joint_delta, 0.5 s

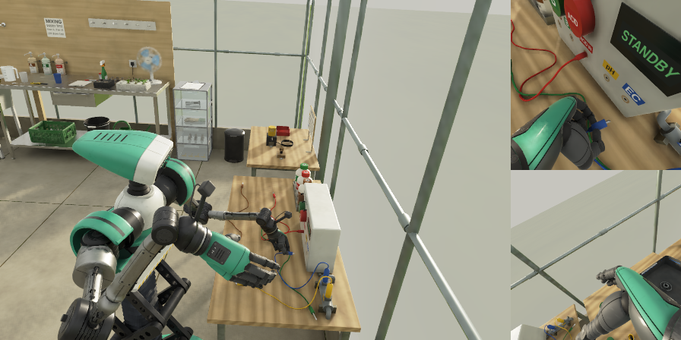R joints 92 60 -33 91 -94 89 -102, 522 -287 583, 27 78 -57, 89 -43 -16, 96, tips 15 -12 123, 21 106 124, 4 106 125, -13 107 122, -28 104 102. L joints 7 33 0 109 20 -83 112, 511 342 60, 51 -45 -74, -9 -87 48, 0, tips 19 -36 105, 18 -59 107, 7 -45 63, -10 -43 56, -22 -42 51. Torso joints 290. Base. Camera 679 -891 1111, -24 86 -45, 96 29 5

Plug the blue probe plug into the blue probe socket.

R500500500500501500500500 L615444465405418397622499t501479486i506524483m500499498r500499499l500499499 B500500500
